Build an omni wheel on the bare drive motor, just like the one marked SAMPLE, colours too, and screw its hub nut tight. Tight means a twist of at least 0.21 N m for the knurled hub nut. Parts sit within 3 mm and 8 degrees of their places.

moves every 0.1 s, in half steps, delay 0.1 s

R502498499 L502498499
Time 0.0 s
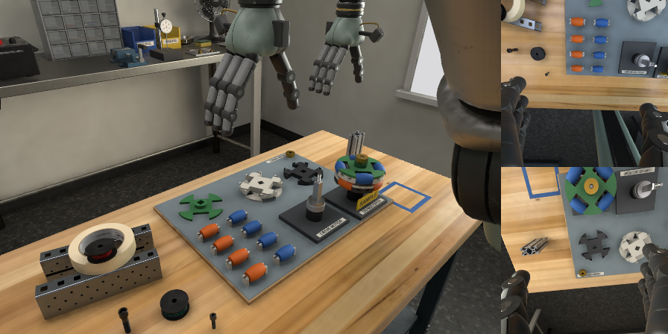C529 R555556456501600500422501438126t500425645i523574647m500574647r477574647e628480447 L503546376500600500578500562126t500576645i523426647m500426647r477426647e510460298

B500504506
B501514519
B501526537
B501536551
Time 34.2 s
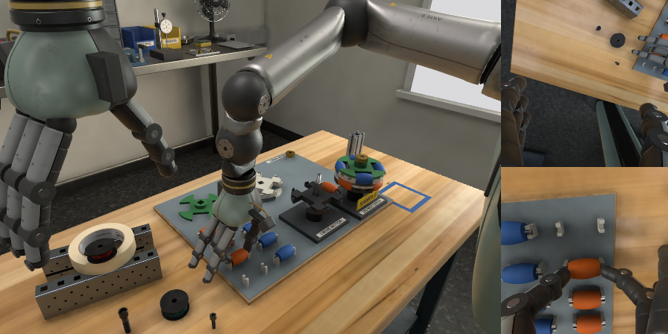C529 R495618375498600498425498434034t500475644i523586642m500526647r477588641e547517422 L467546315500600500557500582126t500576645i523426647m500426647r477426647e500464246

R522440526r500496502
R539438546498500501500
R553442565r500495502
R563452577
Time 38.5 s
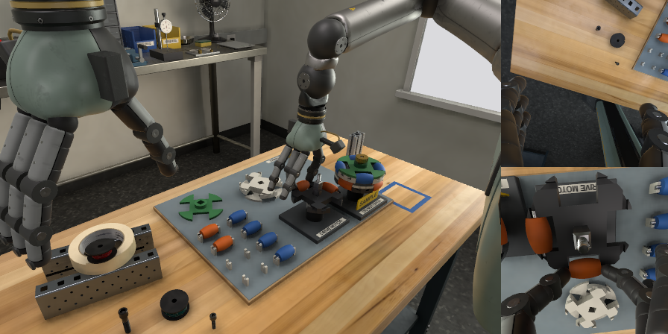C529 R531604419496600497424495435035t500475644i523585642m500527648r477578645e597506450 L467546315500600500557500582126t500576645i523426647m500426647r477426647e500464246

R502472499t500498500
R491464489t500494500i500505497m500505500r500507496
R469468473t500491501i500509494m500507500r500514492
R447482456502500499500i500511492r500514492e431478472
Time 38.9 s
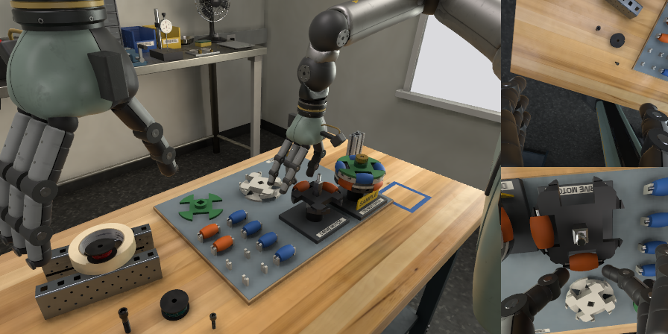C529 R530600418496600497424495435039t500472644i523586642m500529647r477579645e597504450 L467546315500600500557500582126t500576645i523426647m500426647r477426647e500464246

R429494445r500513491e409482462
R421502439502500499500t500497500r500512491e401494455
R421510436502500499500i500505496r500509493e398504448
R423514437502500499500r500506495e404506443
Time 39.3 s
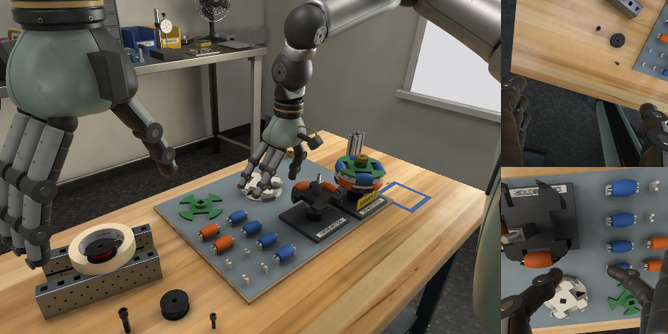C529 R516598407497600498424496435052t500465645i523594636m500534647r477596634e579501442 L467546315500600500557500582126t500576645i523426647m500426647r477426647e500463246

R423518437502498499500
R427522442502498499500i500504497
R432528445i500504497
R443530454501500502500i500504497
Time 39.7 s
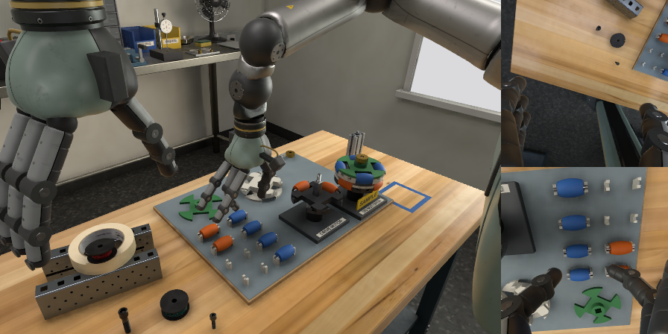C529 R498602394500600499425499434053t500464645i523597634m500534647r477602629e559503429 L467546315500600500557500582126t500576645i523426647m500426647r477426647e500464246

R456534464501500502500i500504496
R472536477
R488536489
R499528498
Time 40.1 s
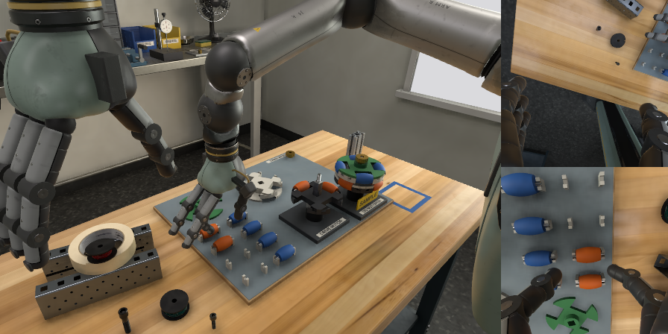C529 R487610386500600500425500434053t500464645i523601630m500535647r477602629e548509420 L467546315500600500557500582126t500576645i523426647m500426647r477426647e500464246

R501512502500500500500
R503500500
hold
hold
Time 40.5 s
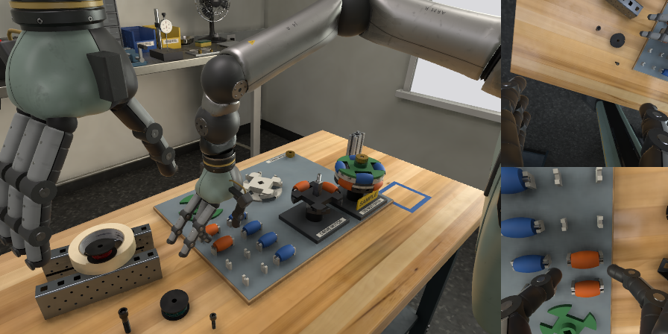C529 R487614385500600500425500434053t500464645i523602629m500535647r477602629e546512419 L467546315500600500557500582126t500576645i523426647m500426647r477426647e500464246

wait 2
R503498503
hold
R504498502
hold
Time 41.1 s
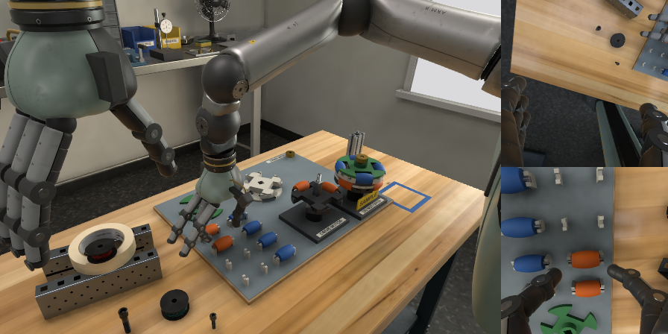C529 R487614386500600500425500434053t500464645i523602629m500535647r477602629e547512419 L467546315500600500557500582126t500576645i523426647m500426647r477426647e500464246

hold
R503512497500500503500t500502500m500498500
R502524496497498505500t500505500m500495500e500514506
R502526496m500495500e497516503
R503520500t500505500m500495500e496512498
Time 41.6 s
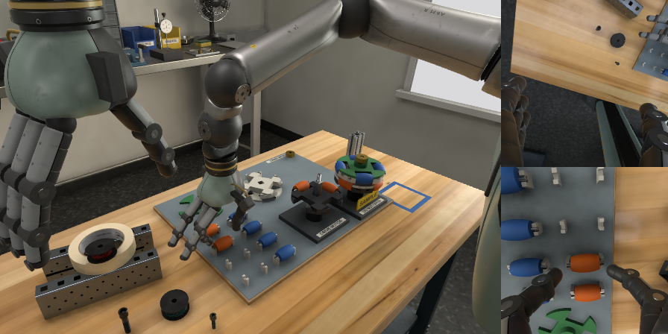C529 R487616385498600499425498434050t500465645i523602629m500533647r477602629e547513420 L467546315500600500557500582126t500576645i523426647m500426647r477426647e500463246

R503510500t500505500m500495500
Rt500505500m500494500
Rt500499500
Rt500499500m500494500
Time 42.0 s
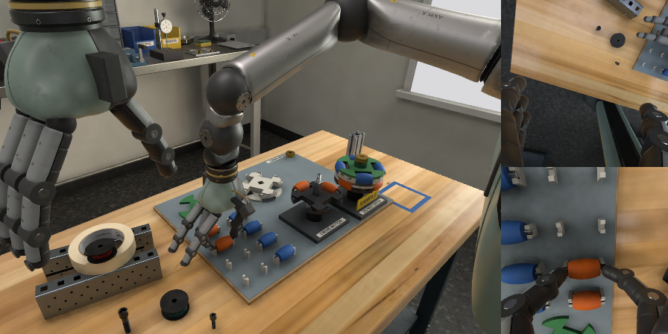C529 R487619385498600498425497434039t500470645i523602629m500527647r477602629e547514420 L467546315500600500557500582126t500576645i523426647m500426647r477426647e500464246

Rt500505499i500500501m500492498
Rt500516496i500496503m500477492r500497503
Rt500525491i500494505m500465483r500495505
Rt500526490i500491507m500461480r500494505
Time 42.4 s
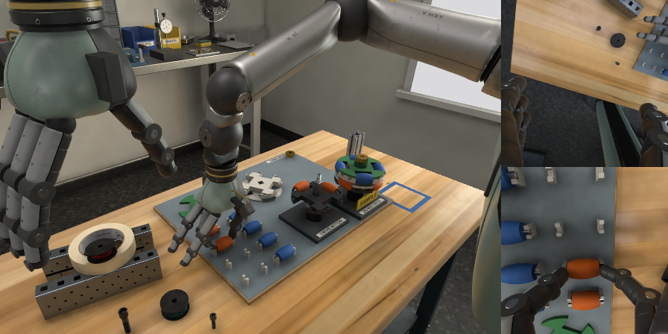C529 R487619385498600498425497434034t500473644i523600632m500525647r477601630e546514420 L467546315500600500557500582126t500576645i523426647m500426647r477426647e500464246

Ri500494504r500494505
Rt500525490i500497502m500459479r500494505
Rr500493505
Ri500501499r500493505
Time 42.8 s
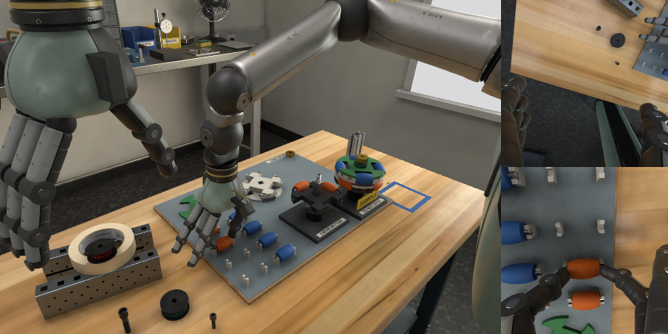C529 R487619385498600498425497434033t500474644i523587641m500525647r477594636e547514420 L467546315500600500557500582126t500576645i523426647m500426647r477426647e500464246

hold
Rr500496503
R503496500
R503484500t500524491r500499500
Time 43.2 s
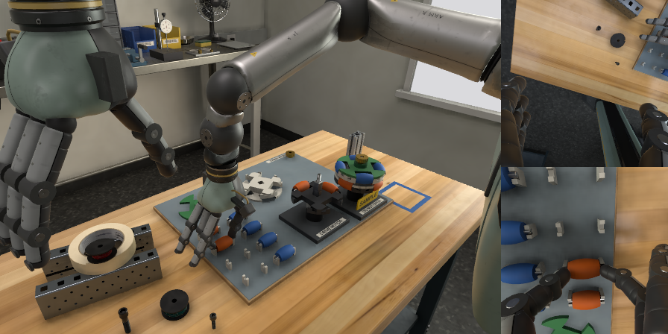C529 R487619385498600498425497434033t500475644i523584643m500526647r477588641e547514420 L467546315500600500557500582126t500576645i523426647m500426647r477426647e500464246

R506466500r500501499
R520448504
R540438510r500497501
R568438518
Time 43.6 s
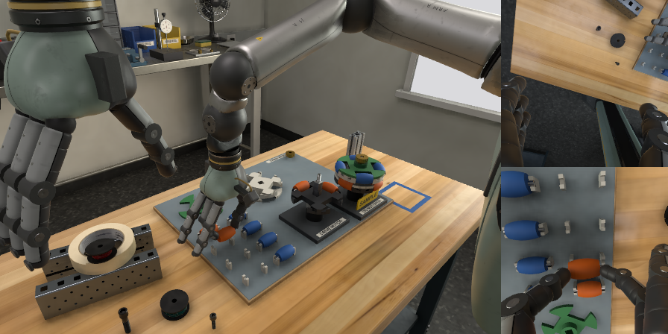C529 R489611385498600498425497434033t500475644i523584643m500526648r477588641e549511422 L467546315500600500557500582126t500576645i523426647m500426647r477426647e500464246

R590446525498502501500m500458478r500495502
R601454529r500495503e579468559
R610462530r500494503e586470555
R610472530e590480552
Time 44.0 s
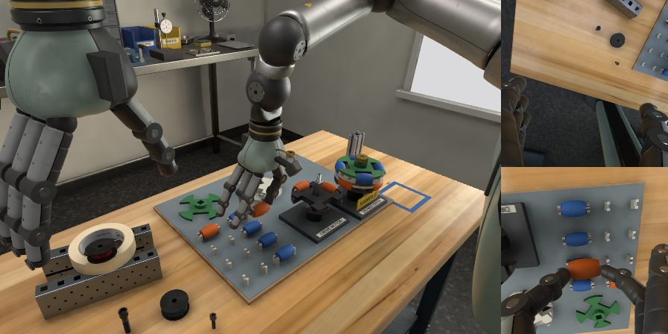C529 R509600391496600498425496434033t500475644i523584643m500526647r477581644e564503434 L467546315500600500557500582126t500576645i523426647m500426647r477426647e500463246

R610476530
R606482528498502501500
R606488528
R592496524
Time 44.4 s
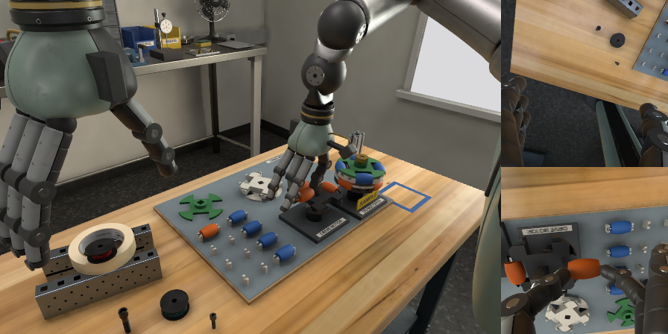C529 R532595397495600497424494435033t500475644i523584643m500526647r477578645e586500445 L467546315500600500557500582126t500576645i523426647m500426647r477426647e500464246

R576504522e569510522
R547518512e537512513
R524526506e512516508
R510518502e500514506
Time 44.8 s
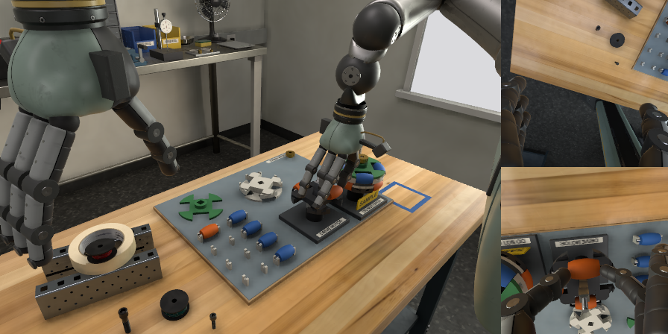C529 R546598401495600497424494435033t500475644i523584643m500526647r477578645e601502450 L467546315500600500557500582126t500576645i523426647m500426647r477426647e500464246

Re498502501
R502500499
hold
hold
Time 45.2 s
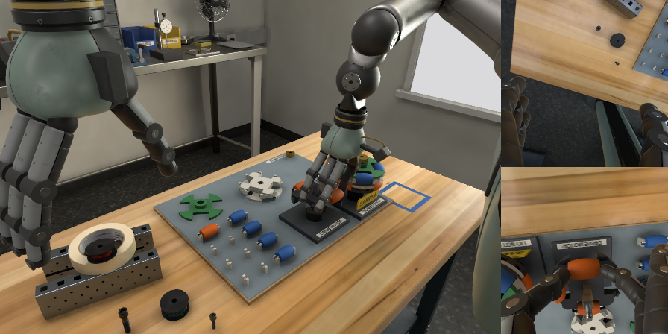C529 R547599401496600497424495435033t500475644i523584643m500526647r477578645e601504450 L467546315500600500557500582126t500576645i523426647m500426647r477426647e500464246

hold
hold
R500500497
hold
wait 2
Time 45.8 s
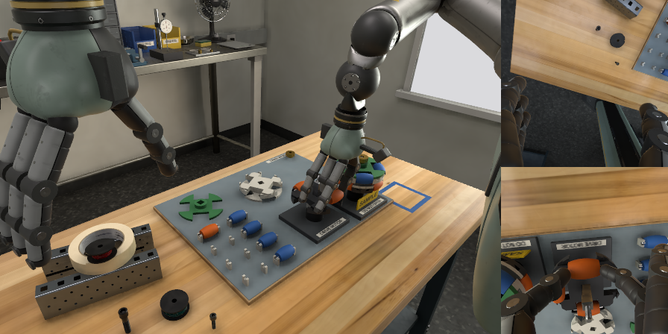C529 R546599401496600497424495435033t500475644i523584643m500526647r477578645e601504450 L467546315500600500557500582126t500576645i523426647m500426647r477426647e500464246

R502500499
R502504499
R502506499500498500500
R502508499
R502508499
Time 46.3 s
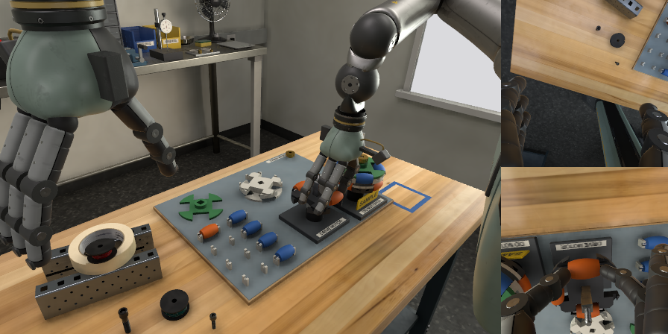C529 R546601401496600497425495434033t500475644i523584643m500526647r477578645e600504450 L467546315500600500557500582126t500576645i523426647m500426647r477426647e500464246

R503508500
R503508500
R502508499
R502508499
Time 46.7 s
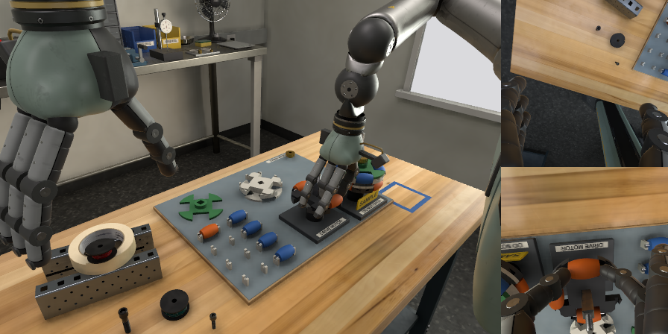C529 R547603401496600497425495434033t500475644i523584643m500526647r477578645e600506451 L467546315500600500557500582126t500576645i523426647m500426647r477426647e500464246

R502506499
R502504499
hold
R502500499
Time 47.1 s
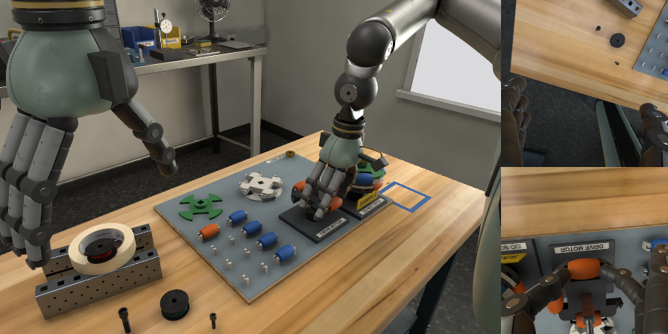C529 R546604401496600497425495434033t500475644i523584643m500526647r477578645e599507451 L467546315500600500557500582126t500576645i523426647m500426647r477426647e500464246

hold
hold
Rt500514496i500503498m500473489
Rt500502500i500501500m500495499
Rt500499500m500501500
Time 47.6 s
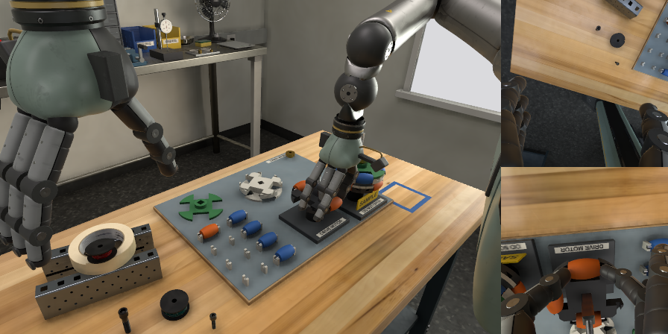C529 R546604401496600497425495434034t500475644i523583643m500526648r477578645e599507451 L467546315500600500557500582126t500576645i523426647m500426647r477426647e500464246

R502496499
R502480499t500499500m500501500
R499462498t500499500i500499501m500501500
R490444498t500494500i500509494m500505499r500512493
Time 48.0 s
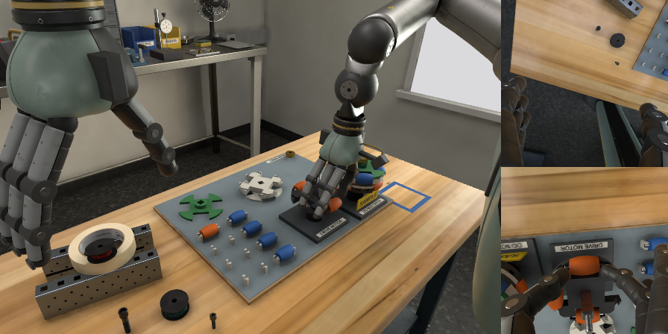C529 R546601401496600497425495434036t500474644i523584643m500527648r477578645e599506451 L467546315500600500557500582126t500576645i523426647m500426647r477426647e500464246

R476438497t500490501i500512491m500507499r500514492e494460484
R441450493502502499500i500509493m500507499r500514492
R406474488500504497500i500512491m500504500r500512492
R389496487500504497500i500511491r500510492
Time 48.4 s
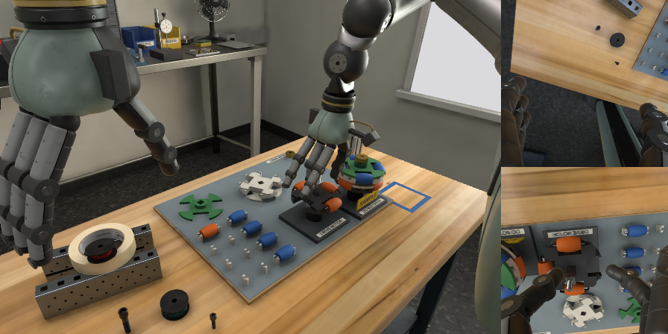C529 R537591400496600498424496435051t500466645i523591639m500534647r477592637e597498447 L467546315500600500557500582126t500576645i523426647m500426647r477426647e500464246

R387510488r500509493
R392518487502504499500i500507494e404504456
R395524488i500504496e406510449
R395532488503504500500i500504496e409520446
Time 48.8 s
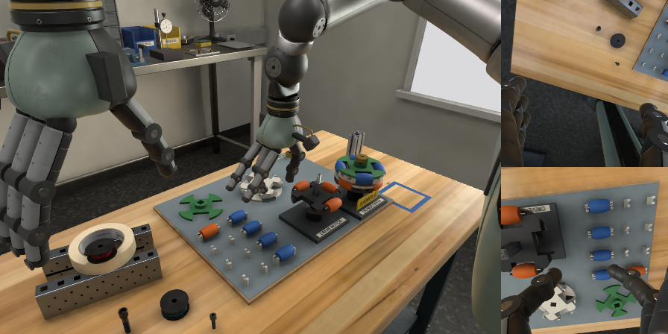C529 R512593398499600498422498437053t500464645i523600632m500535647r477602629e575498439 L467546315500600500557500582126t500576645i523426647m500426647r477426647e500463246

R397536491503504500500e415526444
R401540492
R408546491501502502500
R427546494501504502500
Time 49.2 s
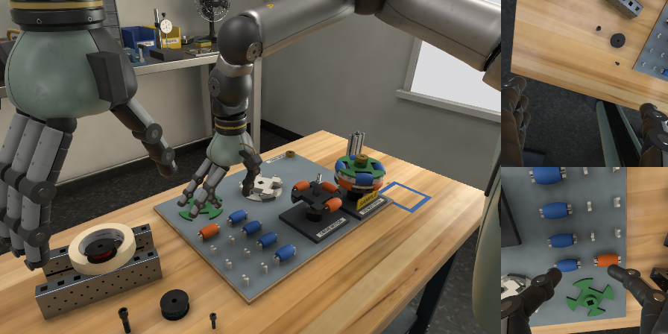C529 R489602396500600499421499439053t500464645i523602629m500535647r477603629e556503426 L467546315500600500557500582126t500576645i523426647m500426647r477426647e500464246

R444546496
R469544498501500502500
R489540502
R500524503
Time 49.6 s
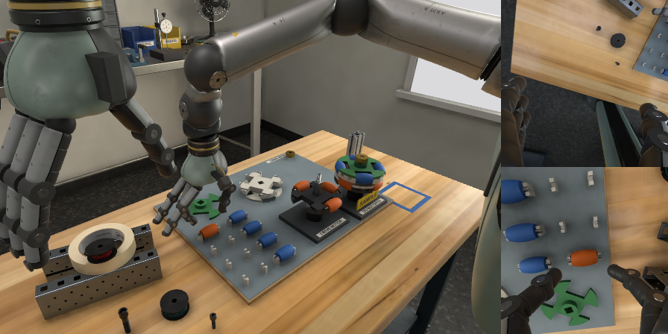C529 R478612394500600499420500440053t500464645i523603629m500535647r477603629e545511417 L467546315500600500557500582126t500576645i523426647m500426647r477426647e500464246

hold
hold
hold
hold
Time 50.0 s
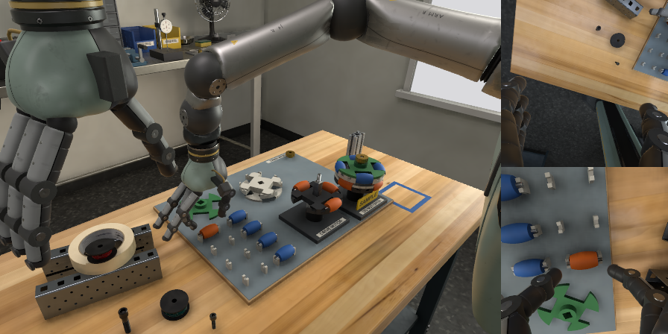C529 R478614395500600500420500440053t500464645i523602629m500535647r477603629e544514417 L467546315500600500557500582126t500576645i523426647m500426647r477426647e500464246

hold
hold
R504498502
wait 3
R503512500498492501500t500503500m500496500
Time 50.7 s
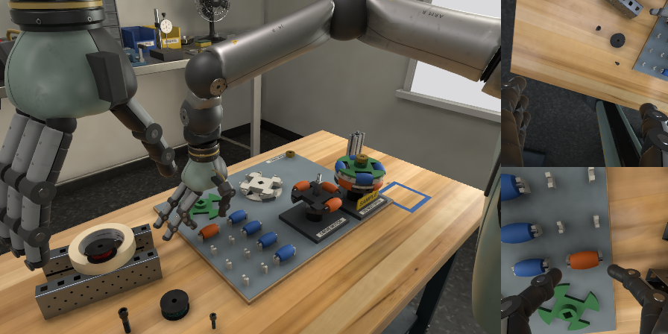C529 R478614395500600500420500440053t500464645i523602629m500535647r477603629e545513417 L467546315500600500557500582126t500576645i523426647m500426647r477426647e500464246

R504524499498486504500t500505500m500495500
R504526499498490504500m500494500
R503518500t500505500m500494500
R503508500t500505500m500494500
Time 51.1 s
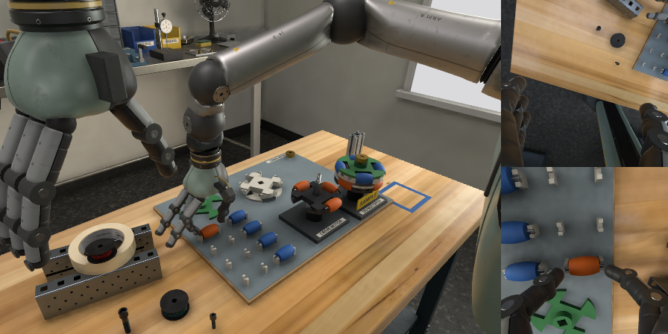C529 R478618395498600499424498435046t500467645i523603629m500531647r477603629e545516418 L467546315500600500557500582126t500576645i523426647m500426647r477426647e500464246

Rt500505500m500494500
Rt500499500m500494500
R503500500t500499500m500497500
Rt500510498i500498502m500484495r500498502
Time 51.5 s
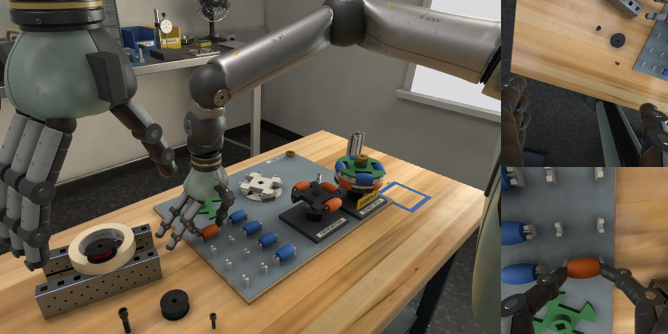C529 R478619395498600498424497435038t500470645i523603629m500525647r477603629e545516419 L467546315500600500557500582126t500576645i523426647m500426647r477426647e500464246

Rt500521494i500495504m500471488r500495504
Rt500527489i500494505m500460479r500494505
Rt500525490i500494505r500494505
Rt500526490i500494505m500459479r500494505
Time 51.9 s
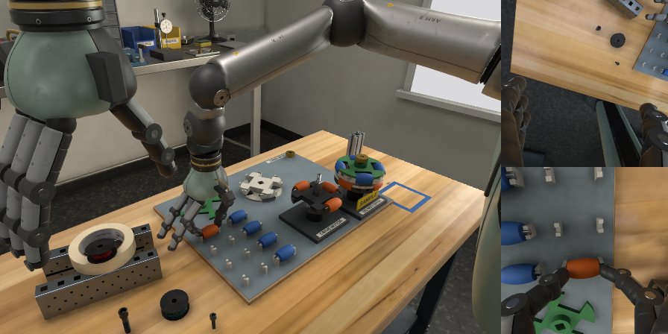C529 R478619395498600498424497435034t500474644i523598633m500525647r477598633e545516419 L467546315500600500557500582126t500576645i523426647m500426647r477426647e500464246

Ri500493505r500494505
Ri500493504r500494504
Ri500493504m500458478r500496503
R503498500i500493504r500497502
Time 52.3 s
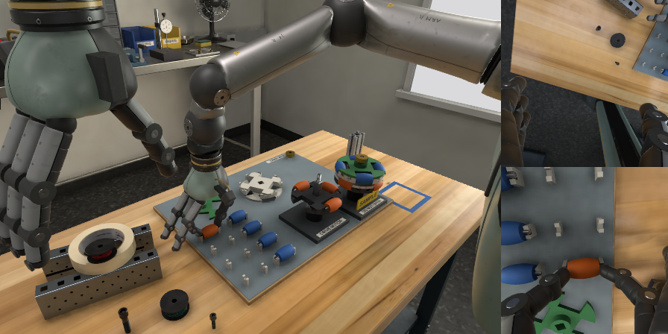C529 R478619395498600498424497435033t500474644i523589639m500525647r477590639e545516419 L467546315500600500557500582126t500576645i523426647m500426647r477426647e500464246

R504488502i500493504r500497502
R506472500500498500500i500493504r500499501e500478494
R514452501500484500500t500524491i500494503r500499501
R528440502500468500500
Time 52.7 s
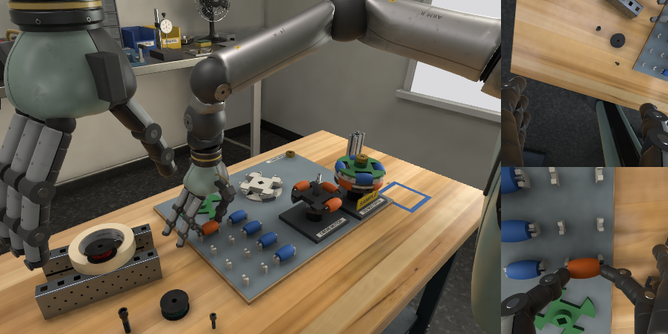C529 R479615395498600498426497433033t500475644i523581643m500525648r477589640e545514419 L467546315500600500557500582126t500576645i523426647m500426647r477426647e500463246

R551442507500452500500i500497501r500500499
R566446512500440500500
R573456511498436501500r500499500
R573464511498436501500r500494503e553454528
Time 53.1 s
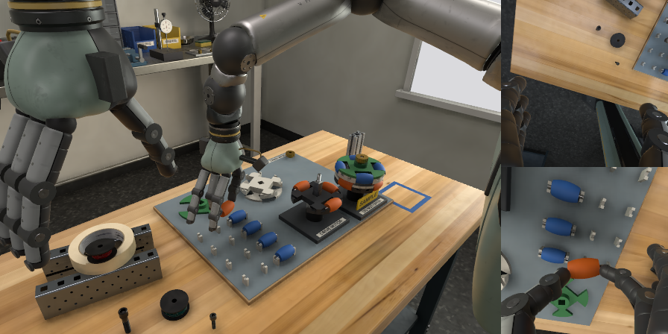C529 R490603396498600498457497410033t500474644i523578645m500525648r477587640e554503424 L467546315500600500557500582126t500576645i523426647m500426647r477426647e500463246

R573470511500434500500
R573476511499434498500r500494503
R574480510499434498500r500495502
R574482510499434498500
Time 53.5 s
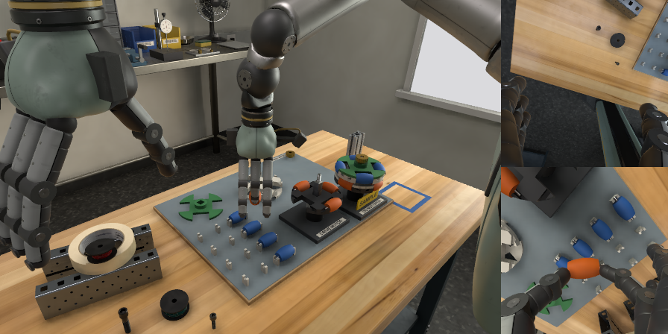C529 R505598399500600496505496400033t500474644i523577645m500525648r477581644e566494431 L467546315500600500557500582126t500576645i523426647m500426647r477426647e500464246

R579484512499434498500e552472518
R581488512500438500500e554474517
R576496512500448500500e550484518
R566504509500460497500
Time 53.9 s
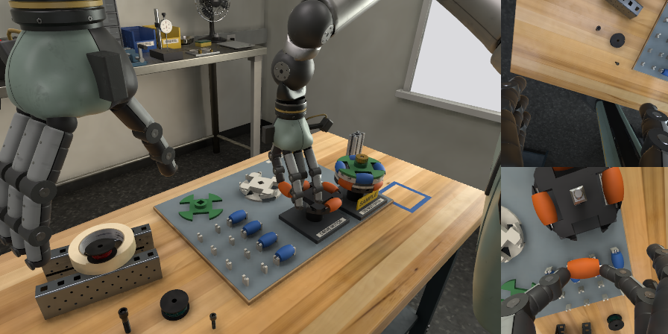C529 R522595401502600496551496414033t500474644i523577645m500525648r477578645e579488435 L467546315500600500557500582126t500576645i523426647m500426647r477426647e500463246

R542516506500476497500
R521526503500488500500
R506520500
R502506499
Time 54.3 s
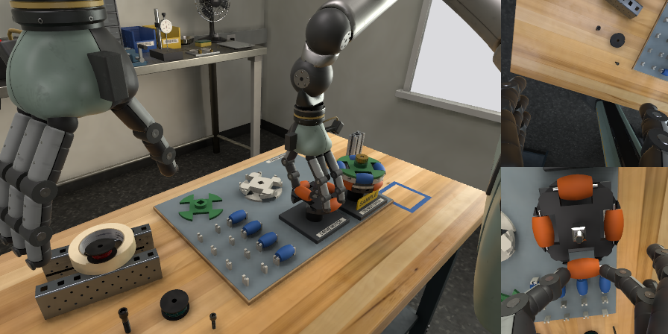C529 R530599402503600496564495424033t500474644i523577645m500525648r477578645e584488438 L467546315500600500557500582126t500576645i523426647m500426647r477426647e500463246

R502498499500500500500
hold
hold
R502502499
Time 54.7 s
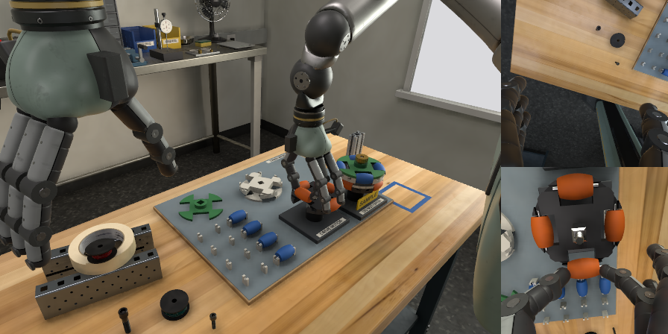C529 R530599402503600496564495424033t500474644i523577645m500525648r477578645e584489438 L467546315500600500557500582126t500576645i523426647m500426647r477426647e500463246

R501506502
R501508502
R500508500500502500500
R502508499
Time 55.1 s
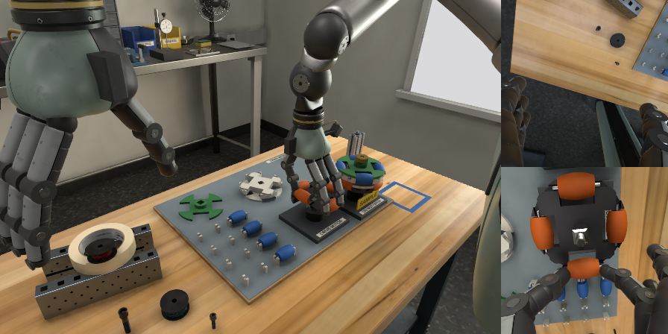C529 R530601402503600496564495424033t500474644i523577645m500525648r477578645e583490439 L467546315500600500557500582126t500576645i523426647m500426647r477426647e500463246

R503508500e495518507
R503508500e498522510
R503508500e497520508
R503508500e494514505
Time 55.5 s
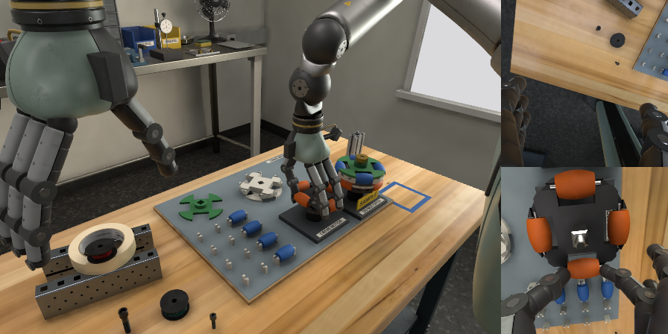C529 R530603402503600496564495423033t500474644i523577645m500525648r477578645e583493440 L467546315500600500557500582126t500576645i523426647m500426647r477426647e500464246

R502506499e494508502
Re496506501
hold
hold
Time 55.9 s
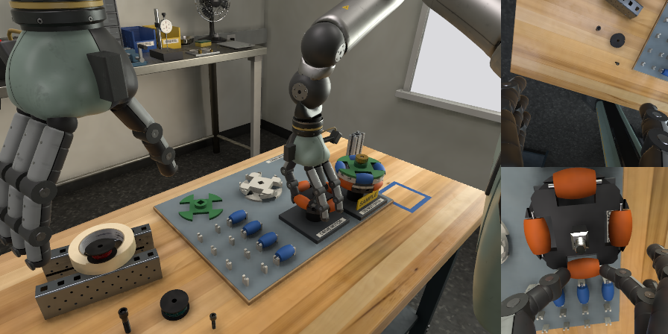C529 R530604402503600496564495423033t500474644i523577645m500525648r477578645e582495441 L467546315500600500557500582126t500576645i523426647m500426647r477426647e500463246

Rt500512496m500477491
R503500500500498500500t500499500m500499500
Rm500501500
R502496499
R502480499t500499500m500501500
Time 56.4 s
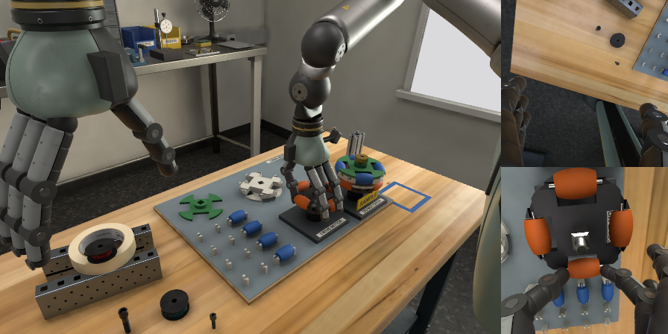C529 R530604402503600496564495424036t500473644i523577645m500526648r477578645e582495441 L467546315500600500557500582126t500576645i523426647m500426647r477426647e500463246

R500464503500504500500t500498500i500502499m500502500r500502499
R488466526501518502500t500494500i500512494m500505499r500512494
R475476553501534502500t500491501i500514492m500508499r500517491
R462492575501550502500t500488501i500516490m500510499r500516490
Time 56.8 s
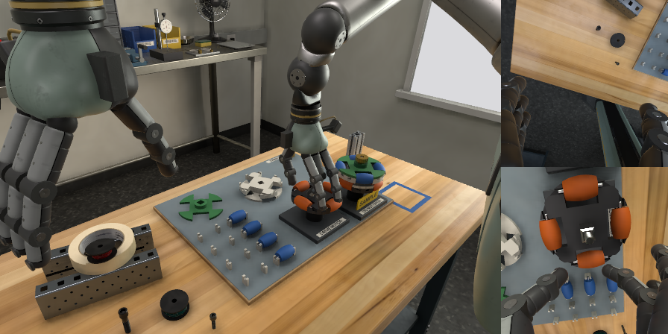C529 R528598406502600496557496418042t500470644i523584642m500530647r477585641e585492441 L467546315500600500557500582126t500576645i523426647m500426647r477426647e500463246

R455506586501562502500t500487501i500514490m500511500r500511492e494516505
R455514589503568500500t500488500i500511492m500510500r500504496
R457518582504568502500t500493500i500505496r500504497
R458526580504568502500i500503498r500504497
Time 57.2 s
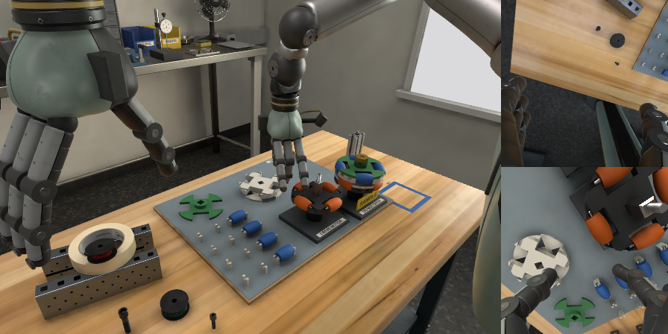C529 R518600425501600497514497401067t500457645i523600631m500542647r477596635e585496442 L467546315500600500557500582126t500576645i523426647m500426647r477426647e500463246

R460532579504564499500
R465538567504552499500i500501499r500504496e464548501
R473542549503540500500r500503497e473552505
R488542529501526502500
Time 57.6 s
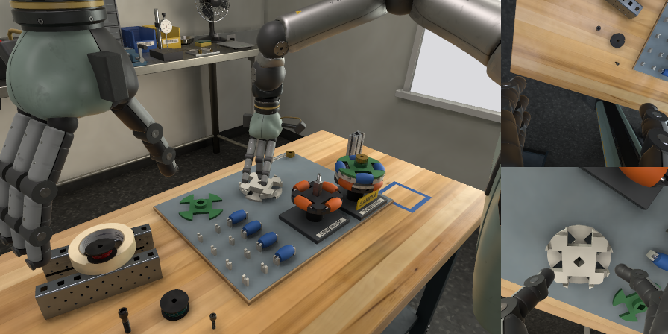C529 R509608441501600499470500405071t500455645i523602630m500544647r477600631e579505444 L467546315500600500557500582126t500576645i523426647m500426647r477426647e500463246

R496538511501514502500
R501522502i500503498r500501499
hold
R502498499i500503497
